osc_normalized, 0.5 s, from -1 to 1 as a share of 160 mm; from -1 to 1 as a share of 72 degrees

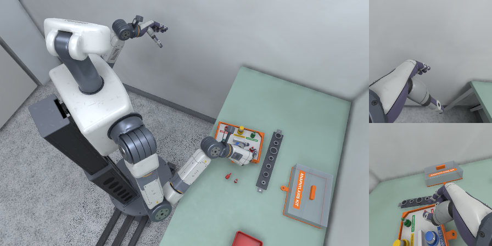R 491 -384 118, 74 15 -65, 20 -98 0, 13, tips 15 27 125, 15 67 125, 7 44 74, -10 40 66, -21 39 59. L 484 306 232, 53 -52 -67, -70 -71 0, 96, tips 15 12 123, 21 -106 124, 4 -106 125, -13 -107 122, -28 -104 102. Base. Camera 32 -570 1171, 25 39 -89, 82 -57 -2

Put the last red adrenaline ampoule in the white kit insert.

[-0.764, -0.131, -0.196, 0.001, 0.001, -0.407, 0.71, 0.000, 0.000, 0.000, 0.000, 0.000, 0.000, 0.000, 0.000, 0.000, 0.000, 0.000, 0.000, 0.000, 0.000, 0.000, 0.000, 0.000, 0.000, 0.000, 0.000, 0.000, -1.00, 0.000, 0.000, 0.000, 0.000, 0.000, 0.000, 0.000, 0.000, 0.000, 0.000, 0.000, 0.000, 0.000, 0.000, 0.000, 0.000, 0.000, 0.000]
